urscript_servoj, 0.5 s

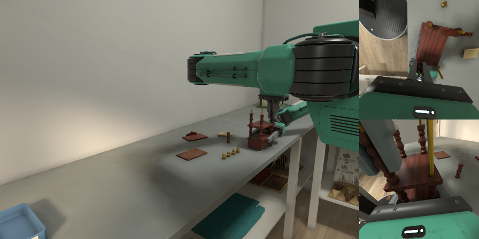R joints 73 51 -107 106 -12 38 -113, 467 -74 43, -17 95 -26, 98 17 1, 72. L joints 90 3 -91 99 90 -89 17, 450 -123 138, 0 0 -100, 98 17 0, 13. Torso joints 554. Base. Camera -189 743 371, 83 -50 -23, -52 -85 -3
servoj([1.2655, 0.8921, -1.8709, 1.8423, -0.2128, 0.6595, -1.9764]) # right
rq_move(89) # right
servoj([1.5749, 0.0454, -1.5886, 1.7358, 1.5674, -1.5519, 0.2933]) # left
rq_move(225) # left
set_torso([0.554])
set_base([0.000, 0.000, 0.0000])

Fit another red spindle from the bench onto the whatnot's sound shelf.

servoj([1.2551, 0.8908, -1.8669, 1.8359, -0.2065, 0.6654, -1.9832]) # right
rq_move(112) # right
servoj([1.5740, 0.0434, -1.5900, 1.7329, 1.5672, -1.5531, 0.2927]) # left
rq_move(194) # left
set_base([0.000, 0.000, -0.0002])
